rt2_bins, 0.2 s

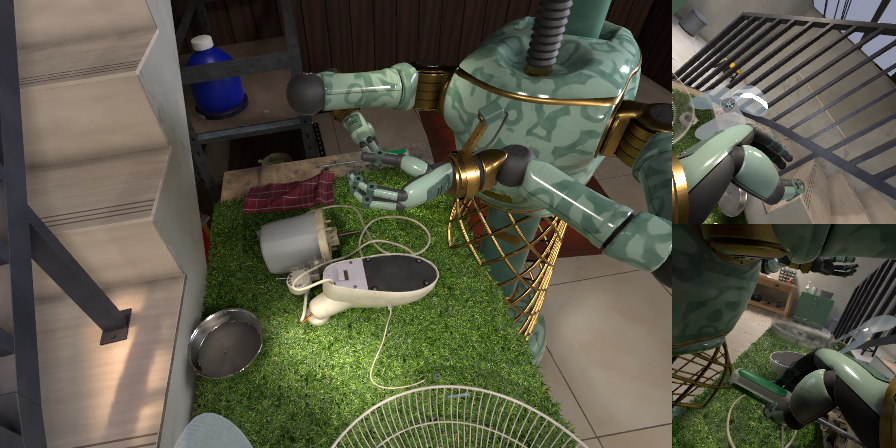R 108 -267 197, -24 45 -86, 80 60 9, 17, tips 13 21 104, 18 50 105, 4 50 105. L 388 -112 414, 17 -97 17, -97 -13 22, 25, tips 13 -21 105, 18 -58 106, 4 -58 105. Camera 730 144 740, -52 -48 -71, -60 79 -10

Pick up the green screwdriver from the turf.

0 157 137 147 152 138 94 249 128 128 128 128 128 128 128 128 128 128 128 128 128 128 128 178 128 128 128 128 128 128 128 128 128
